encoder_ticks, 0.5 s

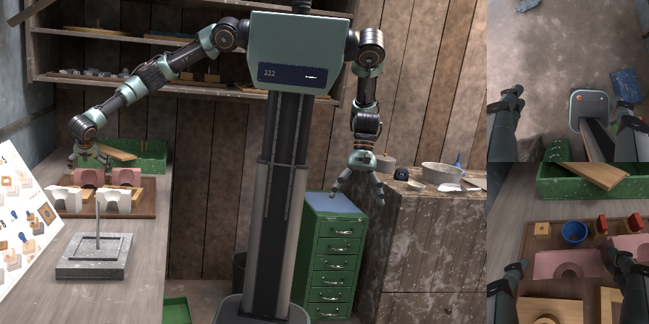R joints -20 58 58 43 -83 -133, 102 -727 895, -59 -22 -78, -35 94 0, 116, tips 0 -67 145, 12 66 147, -12 66 147. L joints -41 8 142 4 -84 97, 269 250 977, 30 0 -95, 0 -100 0, 126, tips 0 75 145, 12 -74 147, -12 -74 147. Torso joints 880. Base. Camera 1501 44 1377, -96 -12 -26, -15 98 10
1822,2708,2703,2534,1101,540,116,0,-67,145,12,66,147,-12,66,147,1585,2143,3665,2098,1095,3148,126,0,75,145,12,-74,147,-12,-74,147,880,0,0,2048

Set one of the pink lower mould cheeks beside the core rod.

1906,2646,2609,2446,1127,497,116,0,-66,146,12,65,147,-12,65,147,1585,2143,3665,2098,1095,3148,126,0,75,145,12,-74,147,-12,-74,147,880,0,0,2048
